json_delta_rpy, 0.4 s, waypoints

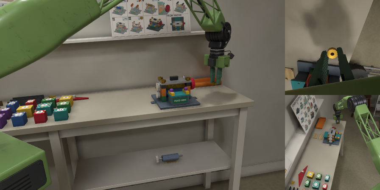R 1032 -219 75, 0 0 -100, -38 -93 0, 24. Base. Camera -22 -498 382, 79 53 -32, 54 -84 -5

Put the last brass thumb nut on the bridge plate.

{"arm": {"position": {"x": -20.9, "y": 57.0, "z": 28.8}, "rotation": {"roll": 0.1, "pitch": 0.3, "yaw": 38.4}, "grip": 0.00}, "base": {"forward": -0.1, "left": 0.1, "turn_left": 0.0}}
